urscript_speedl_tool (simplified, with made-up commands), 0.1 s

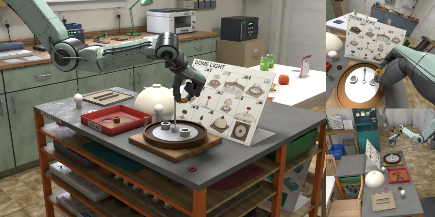R 73 405 1347, -16 94 29, 87 0 49, 11, tips 21 35 148, 21 76 150, 8 54 76, -14 51 68. Base. Camera 606, 0 31 95, 100 1 0

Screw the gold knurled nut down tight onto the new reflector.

speedl(in_tool([0.092, 0.002, -0.017, 0.20, 0.00, -0.67]), a=5)
rq_move(255)
set_thumb([0.000, 0.000, 0.000])
set_index([0.000, 0.000, 0.000])
set_middle([0.000, 0.000, 0.000])
set_ring([0.000, 0.000, 0.000])
set_base([0.000, 0.000, 0.00])
